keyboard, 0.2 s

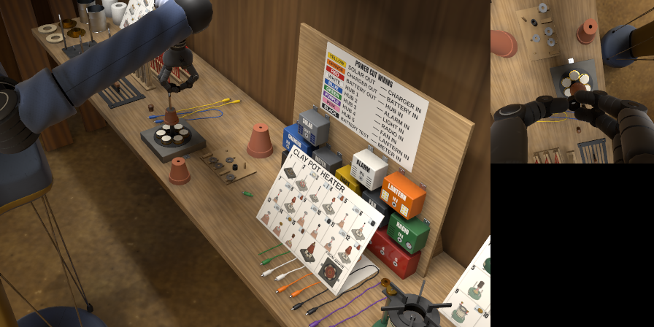R -239 1165 1881, -4 100 -2, -94 -4 -33, 8, tips 0 -17 158, 15 13 160, -15 14 160. Base. Camera 1439, 1 63 78, 100 -1 0

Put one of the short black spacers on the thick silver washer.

> a17 r4 w9 q7 x8 middle 0 -1 0
